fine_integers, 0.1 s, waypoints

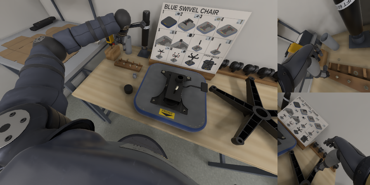R 510 -386 276, 33 12 -94, 88 32 35, 94, tips 15 -8 124, 21 101 125, 4 101 125, -13 102 122, -27 99 105. L 634 332 119, 0 11 -99, -81 -58 -6, 23, tips 16 -20 107, 17 -72 108, 6 -43 75, -10 -40 66, -21 -38 60. Base. Head 21 57. Camera 116 25 471, 51 20 -84, 36 -93 0
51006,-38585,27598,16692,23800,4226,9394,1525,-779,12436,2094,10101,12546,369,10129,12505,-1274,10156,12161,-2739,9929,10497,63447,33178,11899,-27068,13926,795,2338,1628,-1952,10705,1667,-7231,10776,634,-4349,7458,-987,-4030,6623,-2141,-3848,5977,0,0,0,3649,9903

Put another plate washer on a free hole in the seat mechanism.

50992,-38536,27547,16549,23914,4207,9403,1508,-795,12460,2100,10100,12546,365,10110,12506,-1269,10154,12162,-2768,10090,10417,64137,33236,7446,-28641,11859,424,1641,1628,-2252,10605,1667,-6731,10776,626,-4323,7470,-1007,-4008,6668,-2115,-3853,5977,0,-1,2,3621,9894
